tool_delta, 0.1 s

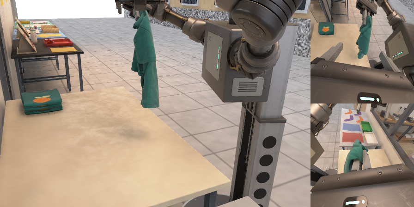R -59 80 1094, 15 42 -89, -87 -38 -32, 5. L -47 40 901, -6 50 86, 100 0 7, 110. Base. Camera 583, 0 36 93, 100 -1 0

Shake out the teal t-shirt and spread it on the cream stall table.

R500500500500500500495 L501508532500500500480
